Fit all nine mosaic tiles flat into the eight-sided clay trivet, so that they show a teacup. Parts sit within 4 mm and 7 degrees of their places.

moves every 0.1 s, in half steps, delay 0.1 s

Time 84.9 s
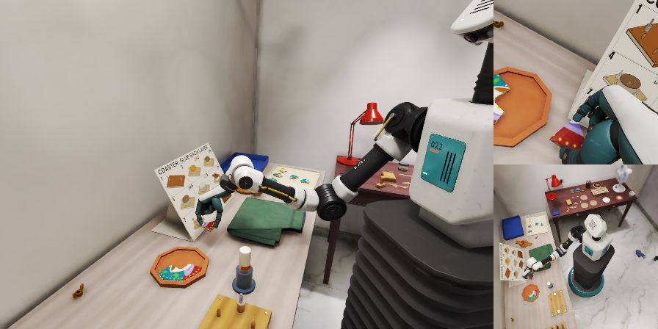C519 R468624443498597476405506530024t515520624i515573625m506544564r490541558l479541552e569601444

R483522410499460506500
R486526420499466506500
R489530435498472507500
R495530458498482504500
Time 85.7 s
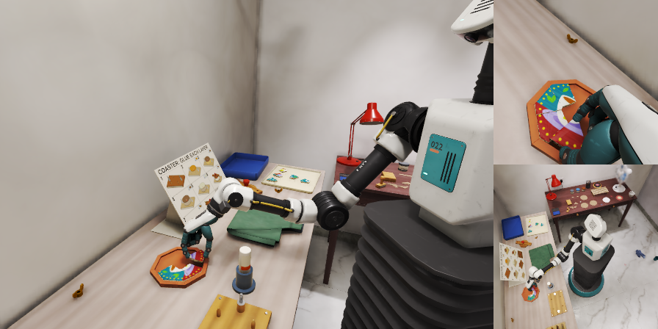C519 R462635419502597475400500493024t515520624i515573625m506544564r490541558l479541552e565600431

hold
hold
R503498500
R501500502
hold
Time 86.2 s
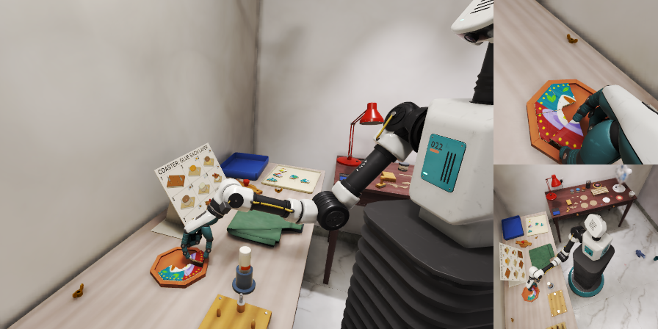C519 R462635420501597474400500493024t515520624i515573625m506544564r490541558l479541552e565600431

hold
hold
R501502502
R501510502
R501512502
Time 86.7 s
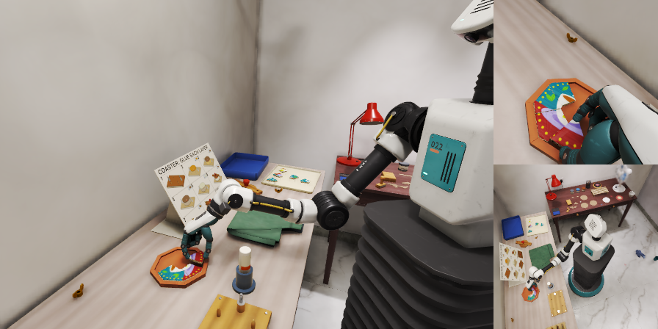C519 R462636420501597474400500493024t515520624i515573625m506544564r490541558l479541552e565600431

R503510500
R503506500
R502504499
hold
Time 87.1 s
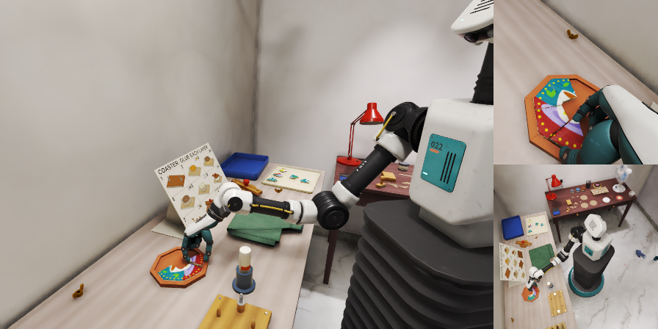C519 R462639420501597474400500493024t515520624i515573625m506544564r490541558l479541552e565601431

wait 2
Rt500504500i500496500
Rt500501500i500499500
Rt500498500i500502500
Rt500496500i500503500
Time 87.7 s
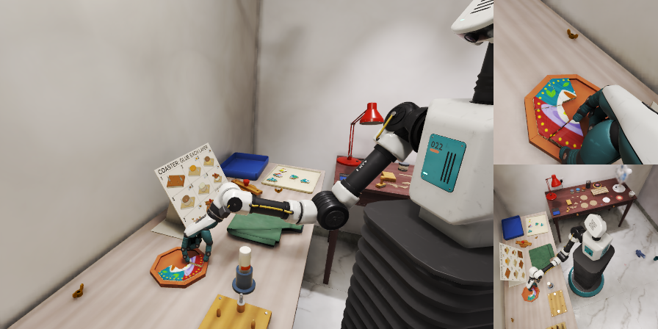C519 R462639420501597474400500493025t515519625i515574626m506544564r490541558l479541552e565600431

hold
hold
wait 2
R504496499
Rt500499500
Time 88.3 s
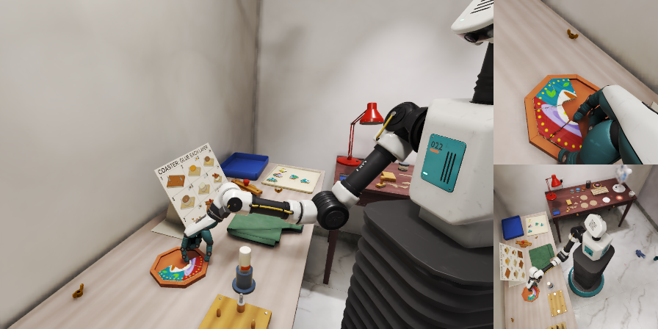C519 R462639420501597474400500493030t515516625i515577626m506544564r490541558l479541552e565600431

R507496499
R508496501m500500502r500500501l500500501
R511498501i500501500m500499505r500500502l500498503
R511496501m500500506r500497504
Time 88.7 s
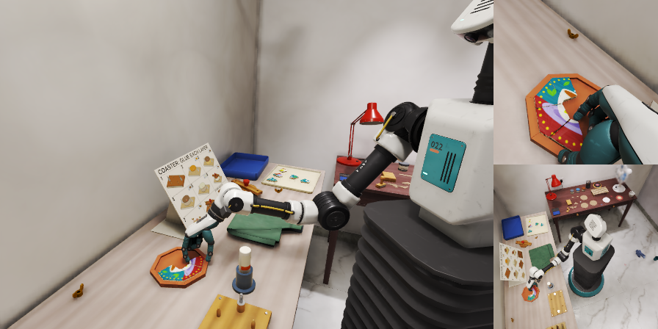C519 R463639421501597474400500493030t515515625i515577626m506544565r490541558l479541553e566601432

Rm500500506r500499505l501498503
Rm500500503l500500502
R502492499r500500502
R499486498r500500501l500500501
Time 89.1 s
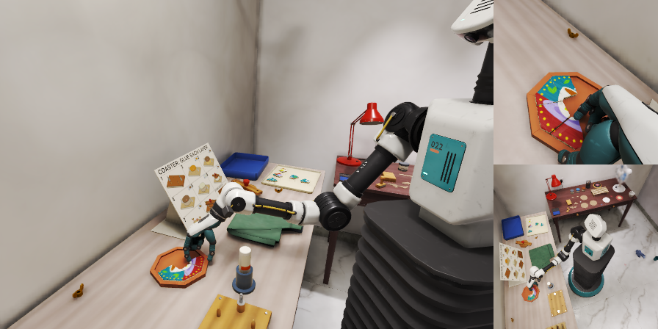C519 R464639421501597474400500493031t515515625i515578626m506544572r490540563l479538556e567602432

R498484497t500501500l500500501
R499488498m500500501r500500501l501500502
Rm500500502r500500502
hold
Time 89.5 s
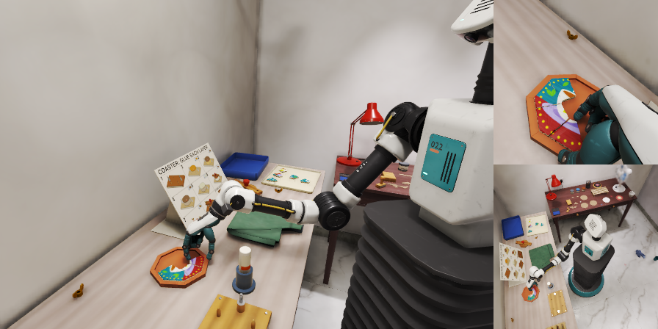C519 R464637421502597474400500493030t515516625i515578626m506544572r491540564l479539558e566601432

Rl500500501
R502494499t500496500i500504500
R503484500
R505470503500498500500
R513452513499496498500
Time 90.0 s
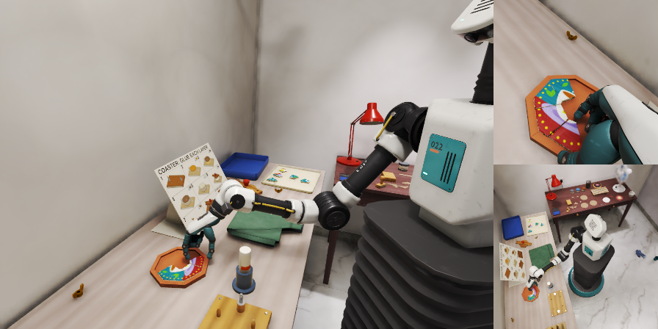C519 R464636421501597474400500493034t515513625i515581626m506544574r491540566l479539560e566601432

R523440526500492497500
R538434542502486496500
R550436555501478494500
R558434561502472493500
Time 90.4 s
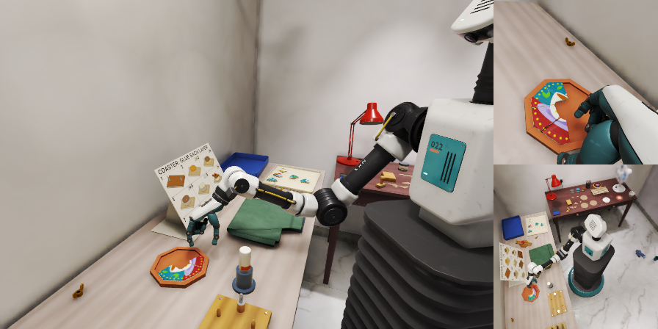C519 R468626426504597475401501488036t515512625i515582626m506544574r491540566l479539560e567601439

R560434560504468492500
R559430556503468490500
R556426552504466489500
R553424552506466488500
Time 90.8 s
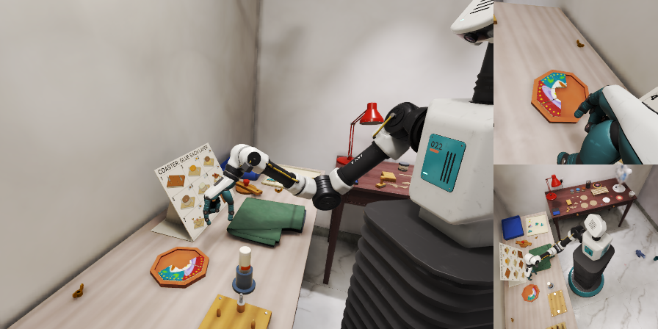C519 R480613439514597479406507467036t515512625i515582626m506544574r491540566l479539560e569596459

R552422551506466488500
R555422551506468488500
R558422551506470488500
R558426551506470488500
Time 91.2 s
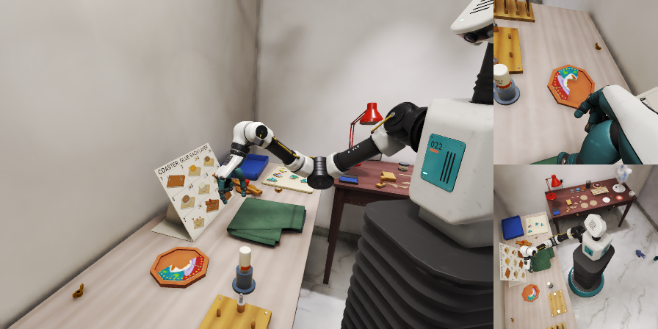C519 R491598450526596488417516447036t515512625i515582626m506544574r491540566l479539560e569585477

R557428550505468491500
R551434546505470491500
R542444538505476493500
R532458528503482495500
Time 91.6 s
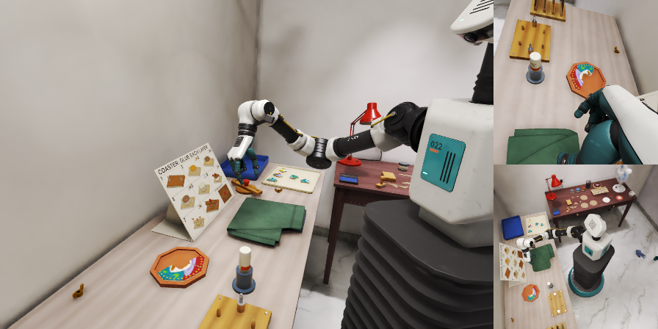C519 R503584460533594499431524431036t515512625i515582626m506544574r491540566l479539560e571571490

R522472518502488496500
R512484509500494497500
hold
hold
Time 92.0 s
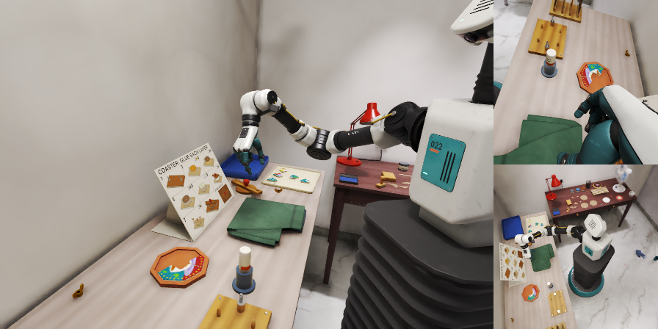C519 R508578465536593504439527426036t515512625i515582626m506544574r491540566l479539560e572565495

R503496498
hold
hold
hold
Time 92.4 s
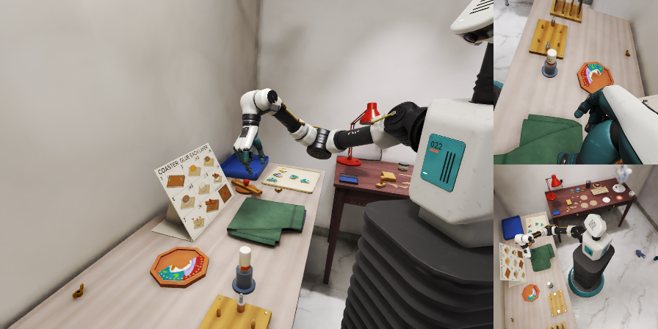C519 R508578465536593504439527426036t515512625i515582626m506544574r491540566l479539560e572564495

hold
hold
R500498497
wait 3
B500499500
B499495501
